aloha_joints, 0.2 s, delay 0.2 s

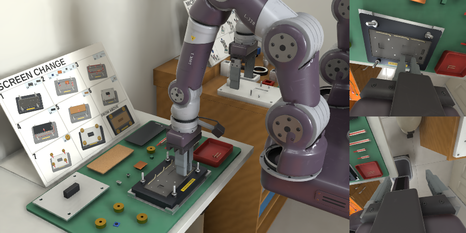R joints 0 0 19 121 0 40 0, 346 -187 177, 0 0 -100, 0 -100 0, 94. L joints -2 12 33 121 1 15 2, 333 179 58, 0 0 -100, 1 -100 0, 16. Torso joints 686. Base. Camera -127 947 682, 47 -75 -47, -84 -54 1
[-0.035, 0.205, 0.569, 2.105, 0.016, 0.262, 0.029, 0.17, -0.005, 0.003, 0.332, 2.116, 0.000, 0.691, 0.006, 1.00, 0.686, 0.000, 0.000, 0.000]

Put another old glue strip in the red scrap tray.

[-0.038, 0.221, 0.582, 2.098, -0.006, 0.237, 0.052, 0.17, -0.006, 0.003, 0.332, 2.115, -0.001, 0.692, 0.007, 1.00, 0.686, 0.000, 0.000, 0.001]
